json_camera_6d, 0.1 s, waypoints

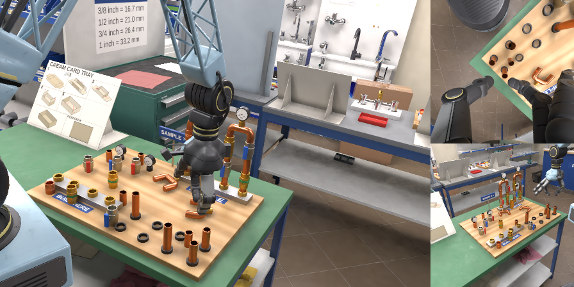R -40 140 941, -10 90 43, -29 -44 85, 28, tips 0 -30 175, 30 120 161, 0 22 176, -30 123 158. Base. Camera 718, 9 -90 -42
{"arm": {"position": [-0.040, 0.140, 0.941], "rotation": [-0.951, 0.042, -0.306, -0.293, -0.436, 0.851], "gripper": 0.028, "thumb": [0.000, -0.030, 0.175], "index": [0.030, 0.120, 0.161], "middle": [0.000, 0.022, 0.176], "ring": [-0.030, 0.123, 0.158]}, "base": [0.000, 0.000, 0.000]}

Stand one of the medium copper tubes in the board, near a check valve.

{"arm": {"position": [-0.041, 0.148, 0.940], "rotation": [-0.960, 0.029, -0.279, -0.263, -0.437, 0.860], "gripper": 0.038, "thumb": [0.000, -0.032, 0.176], "index": [0.030, 0.124, 0.157], "middle": [0.000, 0.030, 0.178], "ring": [-0.030, 0.125, 0.157]}, "base": [0.000, 0.000, 0.000]}
